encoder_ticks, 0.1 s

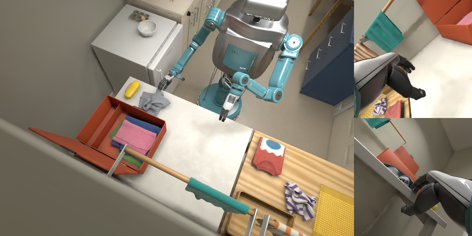R joints -16 19 10 83 20 30 3, 430 -439 -16, 83 -17 -53, 52 -11 85, 57, tips 15 11 125, 22 83 126, 4 83 125. L joints 63 9 -50 103 10 -103 53, 565 48 242, 21 1 -98, -98 -6 -21, 66, tips 15 -6 124, 21 -87 126, 4 -87 125. Torso joints 316. Base. Camera 1135 9 1278, -38 -17 -91, -44 90 2
1871,2260,2167,2991,2275,2393,2082,57,15,11,125,22,83,126,4,83,125,2761,2156,1484,3225,2161,881,2653,66,15,-6,124,21,-87,126,4,-87,125,316,0,0,2048

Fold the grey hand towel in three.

1865,2261,2173,3011,2279,2372,2081,55,16,11,125,22,82,126,3,81,125,2761,2155,1484,3225,2161,881,2653,66,15,-6,124,21,-87,126,4,-87,125,316,0,0,2048
